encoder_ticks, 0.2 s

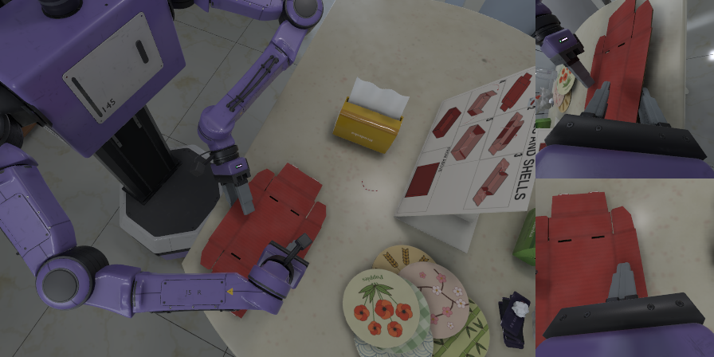R joints 62 25 112 65 75 80 -87, 596 -34 24, -4 63 -77, 100 5 0, 0. L joints 77 35 68 127 -13 70 3, 434 -27 38, 66 -46 -59, -68 -4 -73, 51. Torso joints 668. Base. Camera 641 -220 814, -23 35 -91, 82 57 1
2754,2328,3322,2791,2906,2960,1055,0,2922,2441,2827,3491,1898,2841,2085,51,668,0,0,2048

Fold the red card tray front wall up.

2736,2444,3333,2984,2900,2960,1142,0,2922,2440,2827,3489,1898,2840,2085,50,668,0,0,2048
